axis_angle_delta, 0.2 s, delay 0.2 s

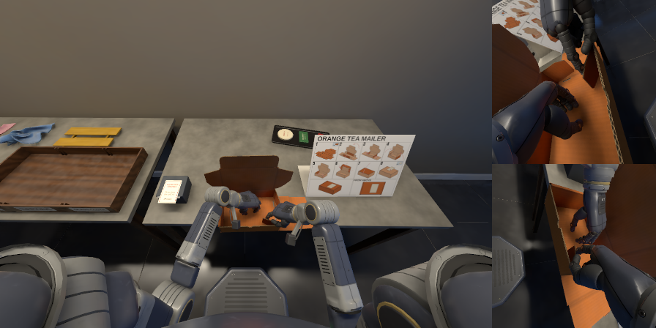R 318 -143 868, -14 -15 -98, 67 71 -20, 0, tips 33 78 94, 29 112 121, 5 40 64, -10 38 58, -22 38 55. L 395 -18 817, 1 -1 -100, -37 93 -1, 26, tips 15 -28 124, 21 -68 125, 4 -70 125, -12 -71 121, -28 -72 109. Base. Head 0 52. Camera 106 -1 1526, 62 0 -78, 0 -100 0

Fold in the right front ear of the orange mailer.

right position: 2.3 -3.8 -0.4; rotation: 0.63 -0.66 0.41 5.3; thumb: 0.0 0.0 0.0; index: 0.1 -0.1 0.0; middle: 0.0 0.0 0.0; ring: 0.0 0.0 0.0; little: 0.0 0.0 0.0
left position: -0.1 0.3 -0.7; rotation: 0.84 0.51 -0.16 0.5; gripper: 3.4; thumb: 0.1 0.7 0.1; index: 0.0 -0.2 0.1; middle: 0.0 -0.1 0.1; ring: 0.0 -0.1 0.0; little: 0.0 0.0 0.0
base: 0.0 0.0 0.0
